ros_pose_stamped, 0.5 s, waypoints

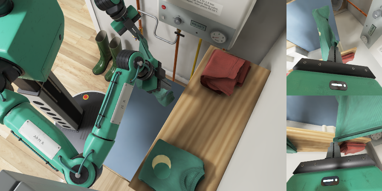R 627 -71 1310, 58 8 -81, -14 99 0, 2. L 476 132 1311, 54 -9 -84, 64 69 33, 3. Base. Camera 671 -475 2142, -14 38 -91, 98 21 -6
right_pose: {position: {x: 0.6272, y: -0.0712, z: 1.3103}, orientation: {x: -0.069, y: 0.949, z: 0.021, w: 0.307}}
right_gripper: {position: 0.0020}
left_pose: {position: {x: 0.4762, y: 0.1316, z: 1.3108}, orientation: {x: 0.386, y: 0.877, z: 0.069, w: 0.277}}
left_gripper: {position: 0.0026}
base: {forward: 0.0000, left: 0.0000, turn_left: 0.000}

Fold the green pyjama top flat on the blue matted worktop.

right_pose: {position: {x: 0.6571, y: 0.0032, z: 1.3107}, orientation: {x: -0.089, y: 0.944, z: 0.026, w: 0.316}}
right_gripper: {position: 0.0000}
left_pose: {position: {x: 0.4597, y: 0.1524, z: 1.3120}, orientation: {x: 0.279, y: 0.927, z: -0.007, w: 0.252}}
left_gripper: {position: 0.0000}
